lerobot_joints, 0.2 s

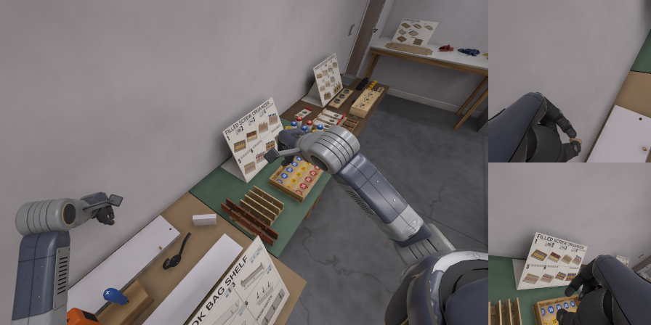R joints 56 53 -66 118 28 -84 37, 519 -213 1285, 26 0 -97, 97 0 26, 9, tips 15 30 125, 15 64 125, 6 44 74, -10 40 66, -21 40 59. L joints 58 27 -50 103 17 -82 9, 503 314 1145, 0 0 -100, -99 -17 0, 0, tips 15 -37 125, 16 -57 125, 6 -44 70, -10 -41 62, -21 -40 56. Torso joints 844. Base. Camera 112 -16 1707, 69 -14 -71, -20 -98 0
{"right_j1.pos": 55.6, "right_j2.pos": 53.3, "right_j3.pos": -66.1, "right_j4.pos": 118.2, "right_j5.pos": 28.3, "right_j6.pos": -84.0, "right_j7.pos": 36.5, "right_grip.pos": 10, "right_thumb_x.pos": 14.8, "right_thumb_y.pos": 29.7, "right_thumb_z.pos": 124.6, "right_index_x.pos": 15.4, "right_index_y.pos": 64.1, "right_index_z.pos": 125.1, "right_middle_x.pos": 6.2, "right_middle_y.pos": 43.8, "right_middle_z.pos": 74.0, "right_ring_x.pos": -9.7, "right_ring_y.pos": 40.4, "right_ring_z.pos": 65.6, "right_little_x.pos": -21.4, "right_little_y.pos": 39.5, "right_little_z.pos": 59.2, "left_j1.pos": 57.5, "left_j2.pos": 26.5, "left_j3.pos": -49.9, "left_j4.pos": 103.5, "left_j5.pos": 16.6, "left_j6.pos": -82.4, "left_j7.pos": 9.4, "left_grip.pos": 0, "left_thumb_x.pos": 14.8, "left_thumb_y.pos": -37.5, "left_thumb_z.pos": 124.6, "left_index_x.pos": 16.1, "left_index_y.pos": -56.7, "left_index_z.pos": 125.0, "left_middle_x.pos": 6.3, "left_middle_y.pos": -43.7, "left_middle_z.pos": 69.5, "left_ring_x.pos": -9.7, "left_ring_y.pos": -41.0, "left_ring_z.pos": 61.8, "left_little_x.pos": -21.4, "left_little_y.pos": -40.2, "left_little_z.pos": 55.8, "t1.pos": 843.5, "forward.pos": 0.0, "left.pos": 0.0, "turn_left.pos": 0.0}

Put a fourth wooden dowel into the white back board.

{"right_j1.pos": 55.6, "right_j2.pos": 53.3, "right_j3.pos": -66.1, "right_j4.pos": 118.2, "right_j5.pos": 28.4, "right_j6.pos": -84.0, "right_j7.pos": 36.5, "right_grip.pos": 10, "right_thumb_x.pos": 14.9, "right_thumb_y.pos": 30.0, "right_thumb_z.pos": 124.7, "right_index_x.pos": 14.9, "right_index_y.pos": 63.5, "right_index_z.pos": 125.1, "right_middle_x.pos": 6.1, "right_middle_y.pos": 43.7, "right_middle_z.pos": 74.1, "right_ring_x.pos": -9.7, "right_ring_y.pos": 40.4, "right_ring_z.pos": 65.4, "right_little_x.pos": -21.2, "right_little_y.pos": 39.5, "right_little_z.pos": 59.2, "left_j1.pos": 48.4, "left_j2.pos": 30.0, "left_j3.pos": -50.4, "left_j4.pos": 99.1, "left_j5.pos": 13.6, "left_j6.pos": -81.3, "left_j7.pos": 17.9, "left_grip.pos": 0, "left_thumb_x.pos": 15.8, "left_thumb_y.pos": -40.7, "left_thumb_z.pos": 123.0, "left_index_x.pos": 17.0, "left_index_y.pos": -54.0, "left_index_z.pos": 124.1, "left_middle_x.pos": 6.2, "left_middle_y.pos": -43.5, "left_middle_z.pos": 69.7, "left_ring_x.pos": -9.7, "left_ring_y.pos": -41.1, "left_ring_z.pos": 61.6, "left_little_x.pos": -21.2, "left_little_y.pos": -40.2, "left_little_z.pos": 55.7, "t1.pos": 843.5, "forward.pos": 0.0, "left.pos": 0.0, "turn_left.pos": 0.0}
